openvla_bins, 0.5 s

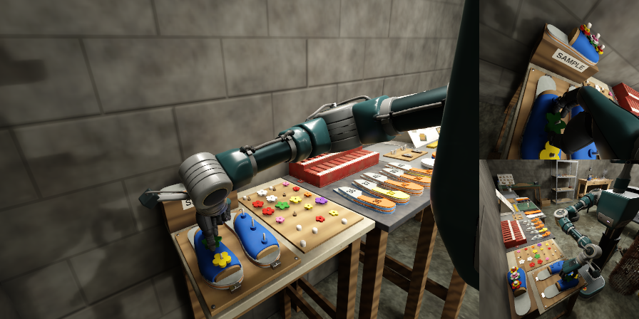R -66 188 521, 10 94 32, -14 -30 94, 32, tips 15 23 124, 25 70 125, 6 69 125, -10 43 56, -22 42 51. Base. Camera 419, -10 -94 -32

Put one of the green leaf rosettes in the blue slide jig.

133 105 128 128 126 127 96 128 125 128 128 131 128 128 130 128 128 128 128 128 128 128 128 128 128
